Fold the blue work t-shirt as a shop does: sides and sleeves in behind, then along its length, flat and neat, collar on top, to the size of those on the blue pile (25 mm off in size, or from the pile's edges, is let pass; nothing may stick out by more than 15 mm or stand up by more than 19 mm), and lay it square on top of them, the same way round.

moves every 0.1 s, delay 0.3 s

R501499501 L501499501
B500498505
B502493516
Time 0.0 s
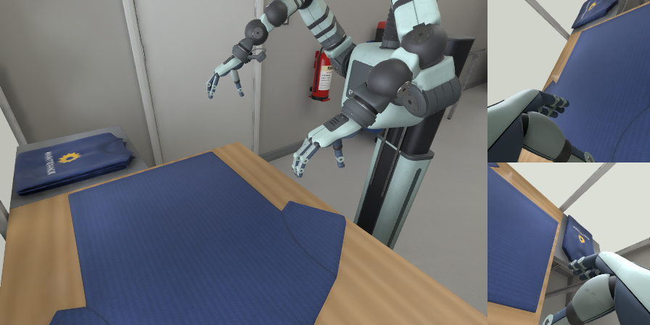C532 R487558460499600500401499483081t513490603i518589604m503590605r489590602e551491517 L541569369500600500599500516081t513510603i518411604m503411605r489410602e584479418

B504486532
B506479547
B507474559
B508471566
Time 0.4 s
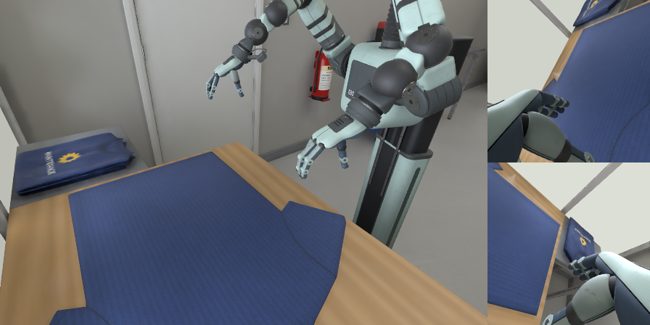C532 R487558457499600500402499480081t513490603i518589604m503590605r489590602e549491517 L544569368500600500598500519081t513510603i518411604m503411605r489410602e584479418

B509470569
B509470567
B508473562
B506477553
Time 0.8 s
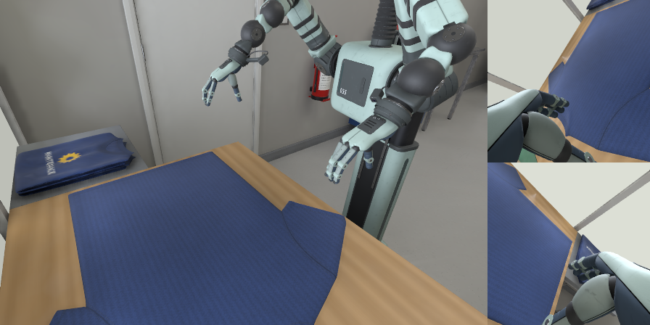C532 R486558443500600500407499462081t513490603i518589604m503590605r489590602e538491513 L558569366501600500593499536081t513510603i518411604m503411605r489410602e589479422

B505483540
B503489525
hold
hold
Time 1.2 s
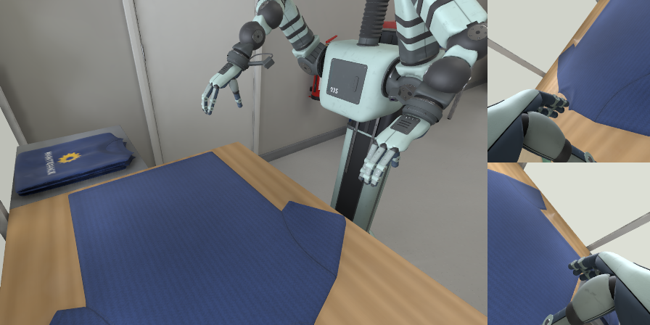C532 R488559429500600500415500447081t513490603i518589604m503590605r489590602e526491506 L573569365501600500585499552081t513510603i518411604m503411605r489410602e593479426

R501499501 B500500500
R496499507500501500500 L501501502500502500500
R488500515 L499502504501504500500
R482500522500502500500 L497502506501506499500
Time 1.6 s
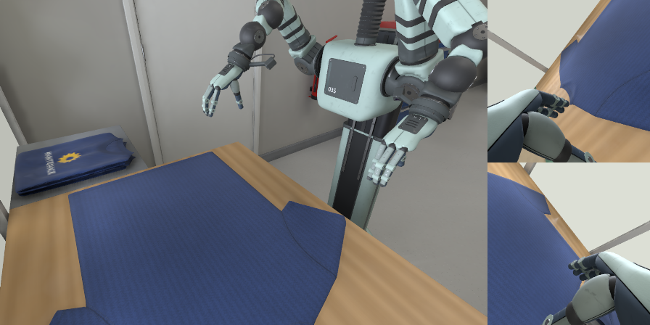C532 R489558426500600500417499444081t513490603i518589604m503590605r489590602e524491505 L575569365500600500584499555081t513510603i518411604m503411605r489410602e594479427

R480499525500502500500 L497503507501507499500
R479499527499503501500 L498504507501507499500
R477499530499503501500 L499504507501508499500
R474499532499503501500 L498505507502509499500
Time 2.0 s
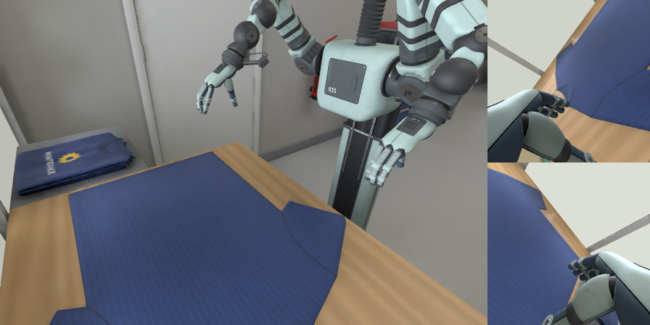C532 R483558433500600500416500446081t513490603i518589604m503590605r489590602e521490509 L575570367501600501587498549081t513510603i518411604m503411605r489410602e595479426

R472499534500503500500 L497505508502510499500
R470499536500504500500 L497505508502510499500
R469499537500504501500 L498506508502510499500
R468499538500504501500e490509525 L498507509502511499500
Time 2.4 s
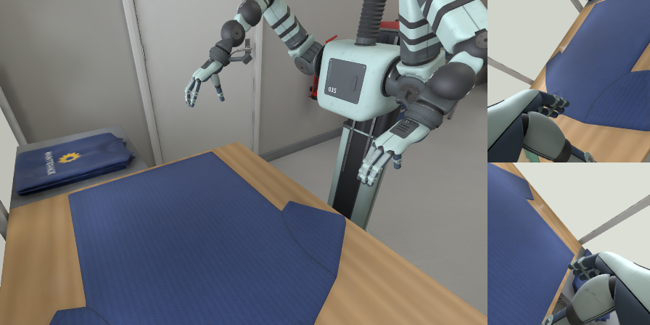C532 R472558445498600499414498450081t513490603i518589604m503590605r489590602e518491519 L574573370503600504593496538081t513510603i518411604m503411605r489410602e595480423

R468499539499504501500 L497506509502511499500
R468500539499504500500 L497506509502511498500
R468498539500504500500 L497506509502511498500
R469498538500503501500 L498506508502511499500
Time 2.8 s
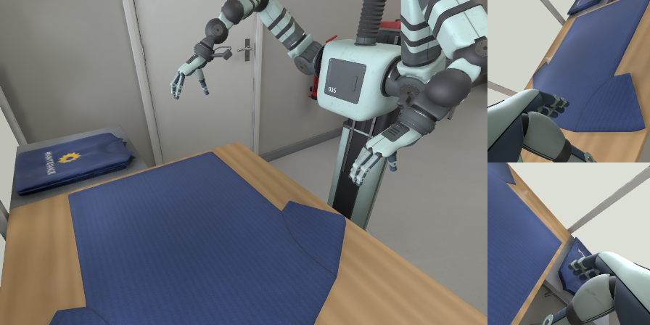C532 R458558461498600498411497455081t513490603i518589604m503590605r489590602e514493530 L572576373506600506597493522081t513510603i518411604m503411605r489410602e595481420

R469499537500503501500 L498506507502510499500
R471499535500504501500 L498506508502510499500
R472499534500504501500 L497506508502510499500
R473499532499503501500 L498506507501509499500
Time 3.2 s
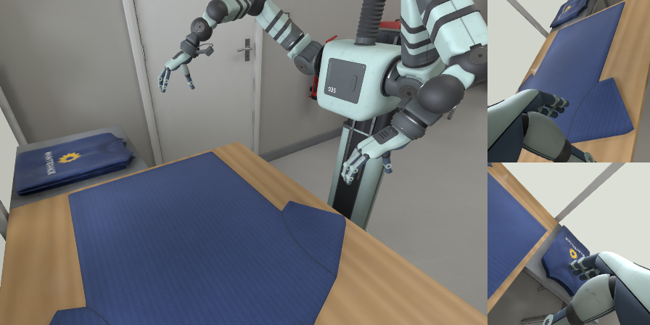C532 R444558478497600498409497460081t513490603i518589604m503590605r489590602e512497540 L571578377509599508599490505081t513510603i518411604m503411605r489410602e594482417

R475499530499503501500 L499505506501508499500
R478499527500503500500 L499504506502508499500
R481499524500503500500 L499504505502507499500
R484499520500502501500 L499503504501506499500
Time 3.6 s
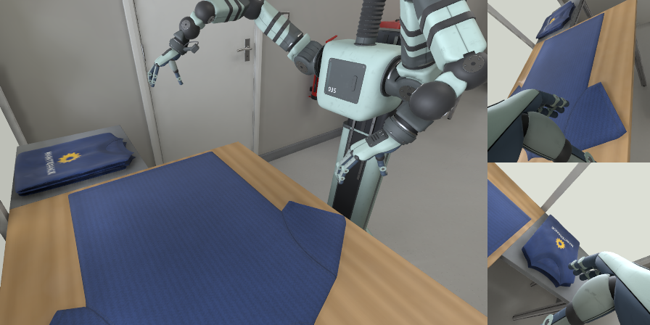C532 R431558493496600497407495465081t513490603i518589604m503590605r489590602e510500545 L569581380512599509599489491081t513510603i518411604m503411605r489410602e593484414

R488499516500501501500 L500502504501505500500
R494499510 L500501503
hold
hold
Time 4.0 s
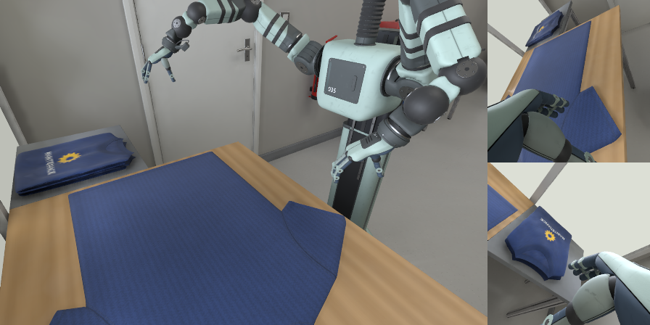C532 R422558502496600497405495468081t513490603i518589604m503590605r489590602e508503546 L568583382515598509597487481081t513510603i518411604m503411605r489410602e592486413

L502500499
hold
hold
R502498500 L502500500
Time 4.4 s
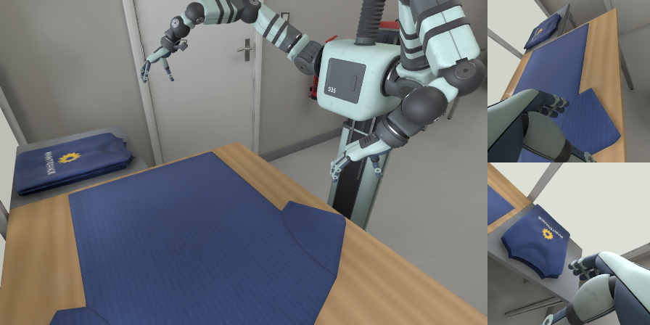C532 R421558504496600497405495468081t513490603i518589604m503590605r489590602e508504546 L568583383514598510597488479081t513510603i518411604m503411605r489410602e591486412

R503498500 L503499500
hold
hold
R501499500
hold
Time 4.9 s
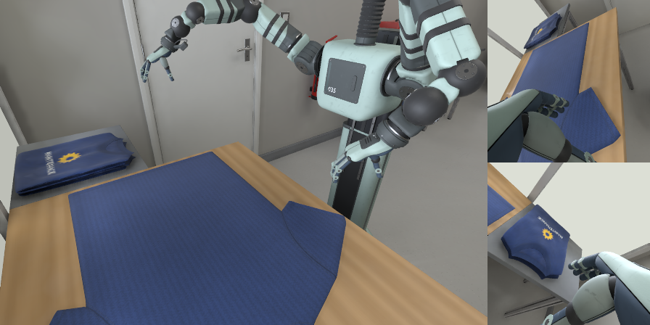C532 R421558504496600497405495468081t513490603i518589604m503590605r489590602e508503546 L569583382514598510597488479081t513510603i518411604m503411605r489410602e592486412

R504499498500499500500t500503501i500497501m500497500r500497500 L501501500t500497501i500503501m500503500r500504500
R509500495500497500500t500507501i500493501m500493500r500493500 L500503501499499500500t500494501i500507501m500507500r500507500
R513502492500495500500t500510501i500490501m500490500r500490500 L500505501499497501500t500490501i500510501m500510500r500510500
R515504490500493500500t500511500i500490500m500489500r500490500e500503505 L500505501499496501500t500489500i500510500m500511500r500510500
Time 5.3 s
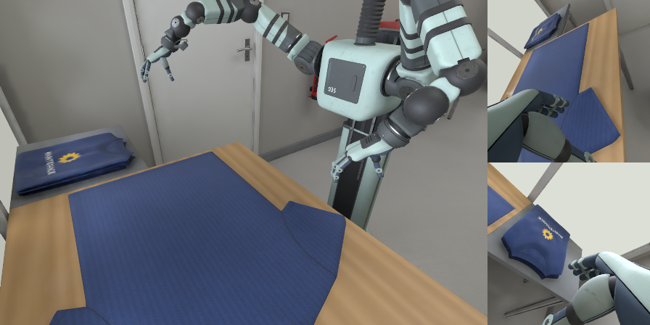C532 R421558504496600497405495468081t513490603i518589604m503590605r489590602e508503546 L569583382514598510597488479081t513510603i518411604m503411605r489410602e592486412

R516505488501491500500t500510500i500490500m500489500r500489500e500504506 L500506500499496501500t500489500i500510500m500511500r500511500
R518506487501490499500t500511500i500490500m500489500r500489500 L499507501499496501500t500489500i500510500m500511500r500511500
R520507486500490499500t500511500i500489500m500489500r500489500 L499508501499496501500t500489500i500511500m500511500r500511500
R521509485500489500500t500505500i500496500m500495500r500495500 L499509501498495501500t500494500i500502500m500501500r500505500
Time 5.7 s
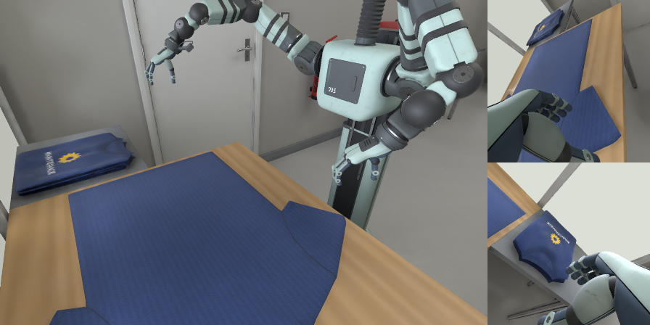C532 R427559500496600497409495460063t513501605i518577605m503578605r490578602e509503548 L568585383513599509598488484063t513499605i518423605m503422605r490422602e591487412

R521511485501488500500t500504500i500496500m500495500r500496500 L499510501498495501500t501484498i500507499m500504499r500504500
R522513485501487499500m500499500 L499510501499495502500t500499500i500502500m500502500
R523514485500487499500t501513498i500491499m500496499r500498500 L498510501499494502500t500499500m500502500r500502500e492507498
R523516484500487499500t500501500i500499500m500499500 L498511501498494501500t499504500m500502500
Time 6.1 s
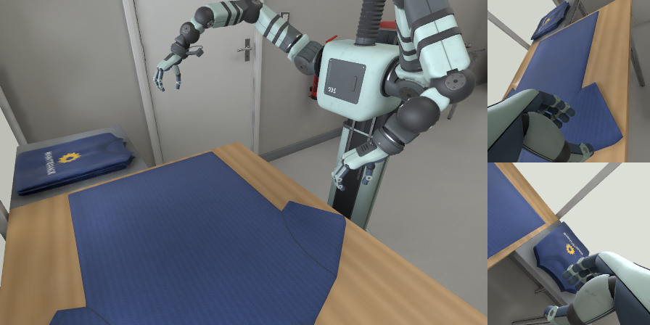C532 R435563494497600498416496446043t513511605i518567606m503567605r490567602e510504552 L567589383511599508599489491043t513488605i518432606m503431605r490433602e589488412

R523517485501486499500t500499500 L498511501498494501500t500502500m500502500
R522519486501486499500 L498511501499493502500i500501500
R522520486500486499500 L499511501499493502500
R522520485500486499500 L498511501498494502500
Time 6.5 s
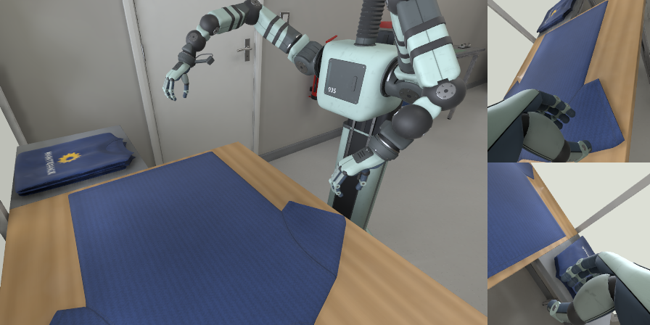C532 R444570487498600499429498430033t513517604i518562605m503564605r490566602e510506554 L566594383509599506600491500038t513485604i518435606m503434605r490435602e586490412

R521520486501486500500 L498511502498494501500
R520521488501486500500 L498511501498494501500
R519523489500486499500 L498510501498494502500
R518524490500486499500 L499510502498494502500
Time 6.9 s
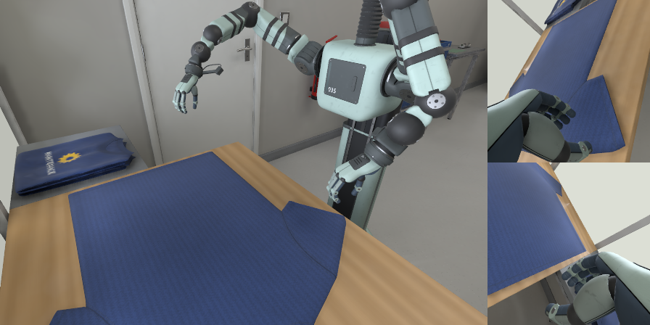C532 R453579481500600500445499416038t513514604i518565606m503565605r490565602e508508554 L564599384506600505599494510038t513486604i518436606m504436605r490435602e584493410

R518525491500487500500 L499510501499494501500
R516526491499488500500 L499510501499495501500
R515526492499489500500 L499509501499495502500
R514525493500489500500 L499508501499495502500
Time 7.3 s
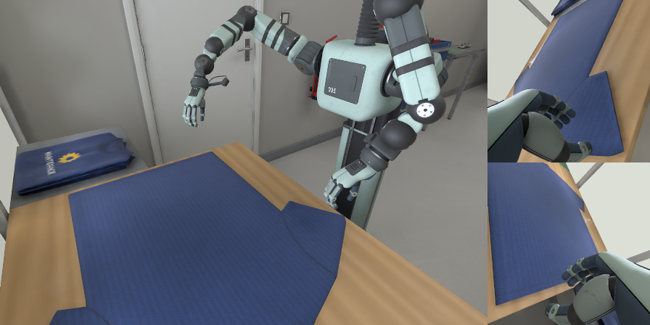C532 R461590476500600501464501407038t513514604i518565606m503565605r490565602e505511552 L563604384503600503598496519037t513486604i518436606m504436605r490435602e581495410

R512523494500490500500 L499508501499496501500
R511522495500491500500e492514492 L499507501498497501500
R509519496500493500500 L499506501499497501500
R507516497500494500500 L500505501499497501500
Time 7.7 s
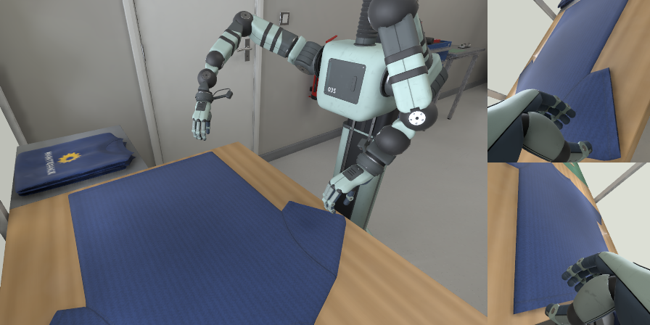C532 R466601472500600500480500402038t513514604i518565606m503565605r490565602e502516549 L562608385501600502596499527037t513486604i518436606m504436605r490435602e579499408

R506511497500495500500 L500503500499498500500
R504505499 L501501500500499500500
hold
hold
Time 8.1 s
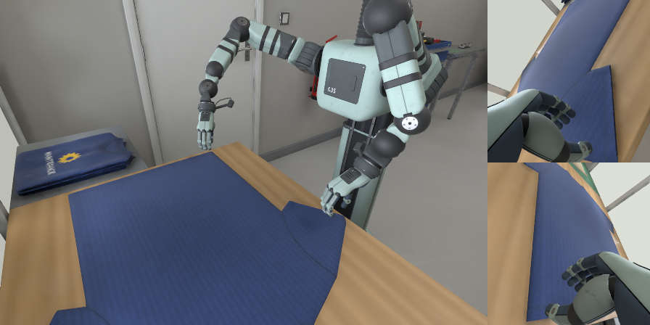C532 R470609471500600501491501400038t513514604i518565606m503565605r490565602e500520546 L561610385500600500595500531037t513486604i518436606m504436605r490435602e577501408

hold
hold
hold
R500499501
hold
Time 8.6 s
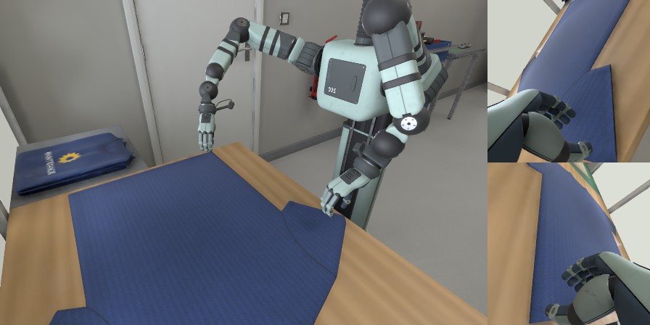C532 R470610470500600500492500400038t513514604i518565606m503565605r490565602e499521545 L561611385500600500595500531037t513486604i518436606m504436605r490435602e576501409

R501499500
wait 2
R501502500 L501501500
R501504500499500500500 L501504500
R500507500 L501507500
R499509500 L502509500500500501500
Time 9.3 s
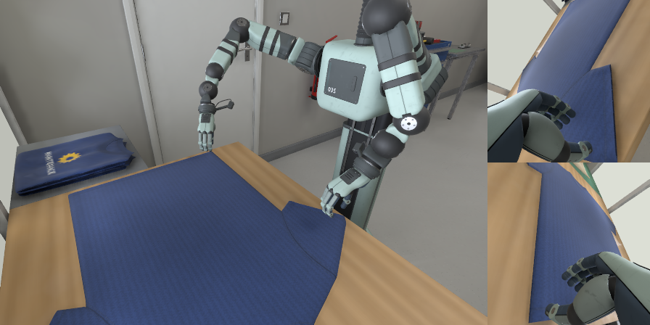C532 R470610470500600500492500400038t513514604i518565606m503565605r490565602e499521545 L561611385500600500595500531037t513486604i518436606m504436605r490435602e576501409

R500511499499500501500 L502511500
R500512499 L502512500499500501500
R500511499499500500500 L501512500499500501500
R500510499499500500500 L501511501
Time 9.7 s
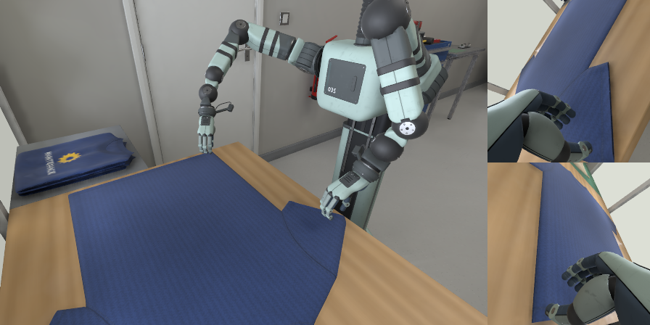C532 R469613470500600499492499400038t513514604i518565606m503565605r490565602e498523544 L561613385500600500595500531037t513486604i518436606m504436605r490435602e576504406

R500508500 L501508501500500501500
R500505500 L501504500
L501502500
R501502501500500500500 Le496504502
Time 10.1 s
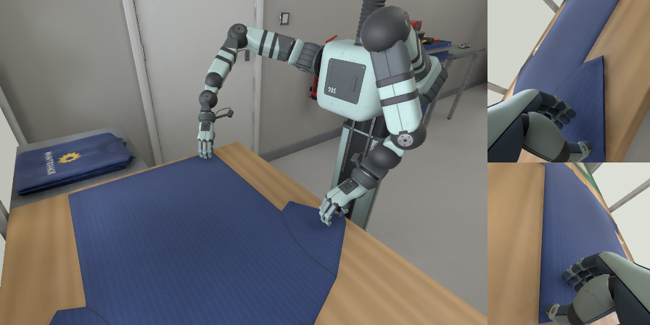C532 R469619470500600498492498400038t513514604i518565606m503565605r490565602e497527543 L561619385499600499595502531037t513486604i518436606m504436605r490435602e575509402

hold
hold
Rt499501500
hold
